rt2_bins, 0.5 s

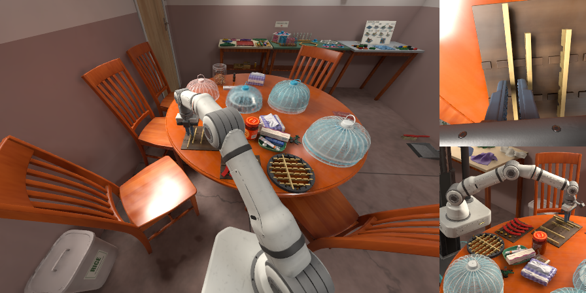R 565 501 34, 0 0 -100, 21 -98 0, 13. Camera 1 171 597, 66 18 -73, 26 -96 0

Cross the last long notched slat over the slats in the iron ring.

0 128 128 124 128 128 128 255
